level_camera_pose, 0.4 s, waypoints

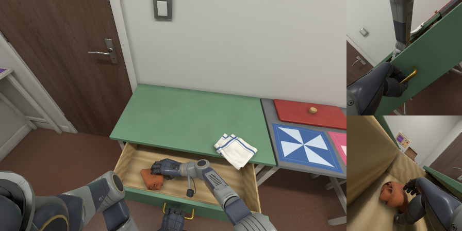R -65 799 310, -46 88 10, -86 -47 19, 72, tips 15 3 124, 21 90 125, 4 89 125, -13 89 122, -27 89 109. L 25 761 122, 14 86 49, -25 51 -82, 0, tips 16 -48 121, 21 -58 124, 4 -52 125, -12 -56 121, -27 -61 109. Base. Camera 1455, 0 75 67, 100 0 0
R484700328454588510414453519072t500500500i500500500m500500500r500500500l500500500 L506690280514586549475551418000t500500500i500500500m500500500r500500500l500500500 B500500500

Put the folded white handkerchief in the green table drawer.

R487695327454588510414453519072i500501500m500501500r500501500l499503499 L506689280514586549476551418000t500474485i499517493m501506497r500503499l501505499
